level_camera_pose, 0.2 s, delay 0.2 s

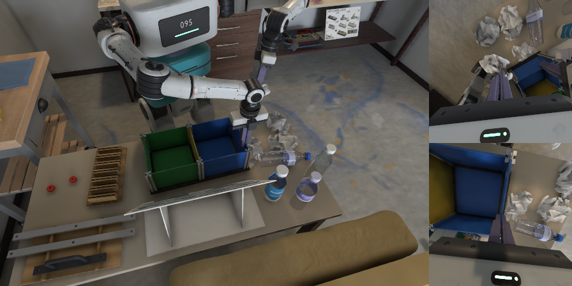R 122 737 582, -1 100 -1, 96 1 28, 3. L 181 626 785, -12 99 -10, -8 -11 -99, 2. Base. Camera 1616, 1 79 62, 100 -1 0
R530684396499600499596501528003 L545657446488599490492489401002 B500500500

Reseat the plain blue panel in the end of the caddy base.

R530687396499600499596501528000 L561646446499600499491499400000
